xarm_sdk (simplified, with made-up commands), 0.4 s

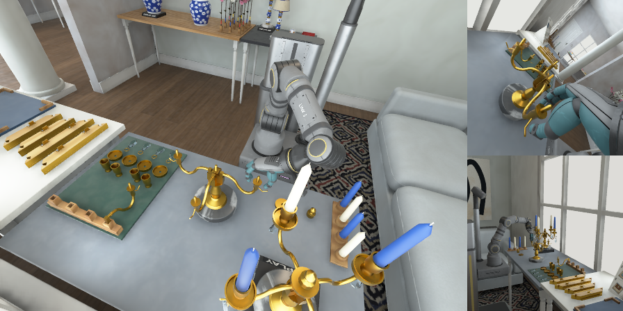R 442 30 173, -5 -11 -99, -14 -98 12, 38, tips 13 14 104, 20 64 105, 6 65 105. Base. Camera 845 67 656, -69 -20 -70, -34 94 7
arm.set_servo_cartesian([442.1, 29.8, 173.5, 173.2, 1.9, -8.2])
arm.set_gripper_position(399)
arm.move_thumb(12.7, 14.0, 104.4)
arm.move_index(20.0, 64.2, 105.0)
arm.move_middle(5.5, 64.6, 105.2)
base.move(0.0, 0.0, 0.0)

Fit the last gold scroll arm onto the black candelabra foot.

arm.set_servo_cartesian([421.8, 15.8, 234.0, 173.6, 2.0, 3.0])
arm.set_gripper_position(398)
arm.move_thumb(13.0, 14.3, 104.5)
arm.move_index(20.0, 64.3, 105.0)
arm.move_middle(5.7, 64.9, 105.2)
base.move(0.1, 0.2, 0.0)
